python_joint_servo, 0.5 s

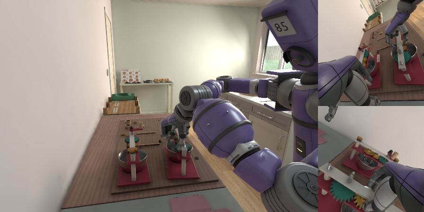R joints 103 60 -93 121 53 -61 63, 489 -168 163, 1 7 -100, 99 15 2, 35, tips 15 21 125, 24 72 126, 6 71 126, -10 40 65. L joints 83 35 -48 102 70 -82 5, 518 66 239, 0 0 -100, -64 77 0, 25, tips 15 -19 124, 15 -75 125, 6 -43 74, -10 -40 66. Torso joints 488. Base. Camera 519 630 542, 9 -96 -28, -100 -9 0
right.servo_j([1.806, 1.053, -1.619, 2.112, 0.925, -1.065, 1.099])
right.gripper.move(0.035)
right.move_thumb(0.015, 0.021, 0.125)
right.move_index(0.024, 0.072, 0.126)
right.move_middle(0.006, 0.071, 0.126)
right.move_ring(-0.010, 0.040, 0.065)
left.servo_j([1.452, 0.602, -0.843, 1.783, 1.220, -1.433, 0.086])
left.gripper.move(0.025)
left.move_thumb(0.015, -0.019, 0.124)
left.move_index(0.015, -0.075, 0.125)
left.move_middle(0.006, -0.043, 0.074)
left.move_ring(-0.010, -0.040, 0.066)
torso.move(0.488)
base.move(0.000, 0.000, 0.000)

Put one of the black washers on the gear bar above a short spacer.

right.servo_j([1.857, 1.058, -1.598, 2.122, 0.991, -1.102, 1.074])
right.move_thumb(0.015, 0.021, 0.124)
right.move_ring(-0.010, 0.040, 0.066)
left.servo_j([1.453, 0.603, -0.842, 1.784, 1.221, -1.433, 0.087])
left.move_index(0.015, -0.074, 0.125)
